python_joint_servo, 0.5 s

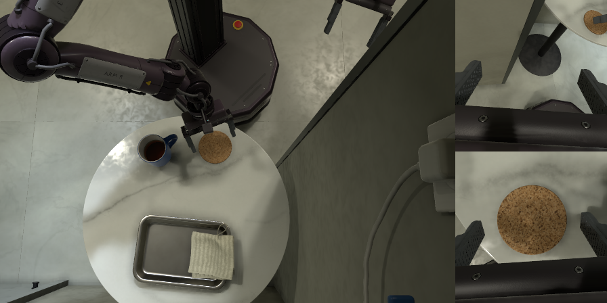R joints -4 68 -60 109 6 -48 -85, 328 -334 777, 43 -19 -88, -39 -92 1, 110. L joints -1 43 -22 113 -54 -14 -131, 411 79 936, 27 -70 -66, -82 -53 22, 110. Torso joints 838. Camera 523 -452 1773, -14 12 -98, 70 71 -1
right.servo_j([-0.074, 1.187, -1.039, 1.905, 0.103, -0.845, -1.479])
right.gripper.move(0.110)
left.servo_j([-0.016, 0.755, -0.376, 1.974, -0.944, -0.243, -2.284])
left.gripper.move(0.110)
torso.move(0.838)

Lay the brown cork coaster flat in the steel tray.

right.servo_j([-0.074, 1.178, -1.045, 1.895, 0.114, -0.839, -1.489])
